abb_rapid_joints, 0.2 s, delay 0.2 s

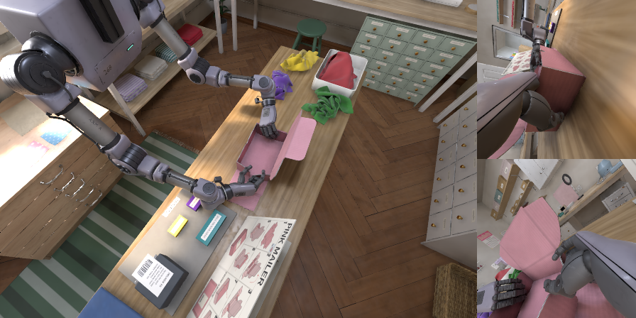R joints 16 2 69 88 -46 -6, 594 -68 866, 13 98 -15, 99 -13 1, 26, tips 17 19 124, 23 76 126, 5 44 73, -11 40 65, -27 37 59. L joints 24 5 72 57 -75 -115, 603 164 822, 55 -20 -81, 16 98 -14, 8, tips 15 -37 123, 22 -60 125, 5 -59 125, -12 -60 122, -32 -64 109. Torso joints 497. Base. Camera 680 -464 1669, -19 46 -87, 94 35 -2
T_ROB_R: MoveAbsJ [16.0,2.4,69.3,87.6,-45.8,-6.0], vmax, fine, tool0;
T_ROB_R: g_MoveTo 25.9;
T_ROB_R: Set_thumb [17.3,19.1,124.2];
T_ROB_R: Set_index [23.1,76.1,125.7];
T_ROB_R: Set_middle [5.0,43.9,72.8];
T_ROB_R: Set_ring [-11.4,40.4,65.2];
T_ROB_R: Set_little [-27.0,37.3,59.0];
T_ROB_L: MoveAbsJ [24.3,5.2,71.7,56.7,-74.6,-115.3], vmax, fine, tool0;
T_ROB_L: g_MoveTo 7.9;
T_ROB_L: Set_thumb [15.1,-37.0,123.4];
T_ROB_L: Set_index [21.6,-60.3,124.5];
T_ROB_L: Set_middle [5.0,-59.4,125.4];
T_ROB_L: Set_ring [-11.9,-60.2,121.9];
T_ROB_L: Set_little [-31.6,-63.7,109.1];
Set_torso [497.2];
Set_base [0.0,0.0,0.0];

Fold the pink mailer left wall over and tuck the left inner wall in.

T_ROB_R: MoveAbsJ [15.6,2.3,69.2,87.8,-45.8,-6.3], vmax, fine, tool0;
T_ROB_R: g_MoveTo 28.5;
T_ROB_R: Set_thumb [15.5,17.0,123.7];
T_ROB_R: Set_index [23.6,75.7,125.3];
T_ROB_R: Set_middle [5.0,43.4,72.1];
T_ROB_R: Set_ring [-11.4,40.4,65.3];
T_ROB_R: Set_little [-27.2,37.2,59.1];
T_ROB_L: MoveAbsJ [23.0,6.7,71.0,63.1,-72.5,-119.2], vmax, fine, tool0;
T_ROB_L: g_MoveTo 0.0;
T_ROB_L: Set_thumb [16.9,-54.9,116.0];
T_ROB_L: Set_index [21.2,-52.8,121.5];
T_ROB_L: Set_middle [5.0,-53.9,122.7];
T_ROB_L: Set_ring [-11.9,-58.3,120.9];
T_ROB_L: Set_little [-31.4,-63.7,109.1];
Set_base [0.0,-0.1,0.0];
